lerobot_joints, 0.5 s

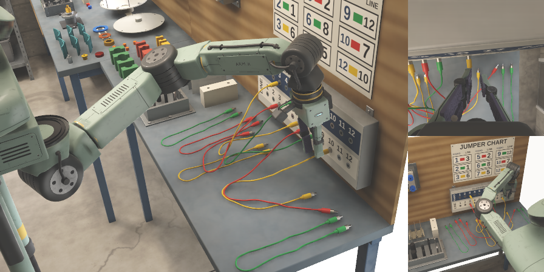R joints -19 108 80 78 -98 -98 -51, 787 -226 143, 17 -3 -99, -19 -98 0, 18. Torso joints 606. Base. Camera 177 -955 829, 34 75 -56, 88 -46 -9
{"j1.pos": -18.7, "j2.pos": 108.0, "j3.pos": 79.5, "j4.pos": 78.4, "j5.pos": -98.1, "j6.pos": -97.7, "j7.pos": -51.1, "grip.pos": 15, "t1.pos": 606.0, "forward.pos": 0.0, "left.pos": 0.0, "turn_left.pos": 0.0}

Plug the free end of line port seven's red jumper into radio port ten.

{"j1.pos": -16.8, "j2.pos": 106.0, "j3.pos": 78.2, "j4.pos": 79.7, "j5.pos": -99.2, "j6.pos": -96.9, "j7.pos": -34.0, "grip.pos": 15, "t1.pos": 606.0, "forward.pos": 0.0, "left.pos": 0.0, "turn_left.pos": 0.0}
